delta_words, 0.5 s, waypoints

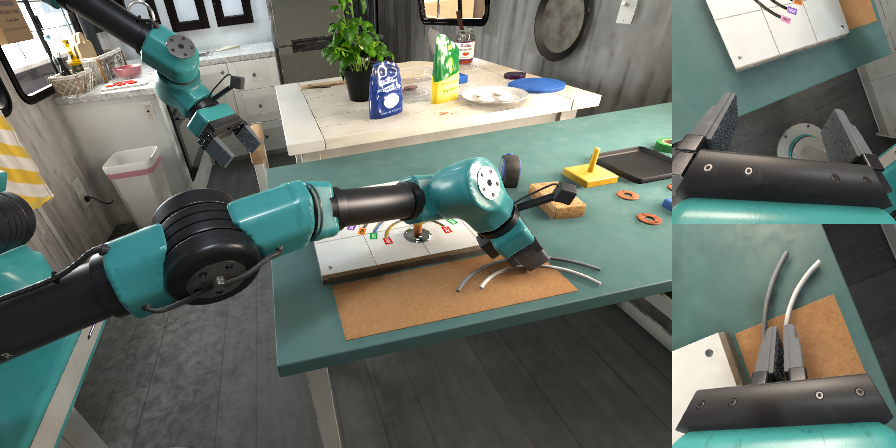R 297 423 497, 66 75 -3, -4 0 -100, 6. L -233 278 745, 60 73 -32, -35 -12 -93, 94. Camera 1327, -5 54 84, 100 10 0

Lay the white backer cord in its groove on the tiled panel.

R left 4 up 22 tipaway 0 open 1
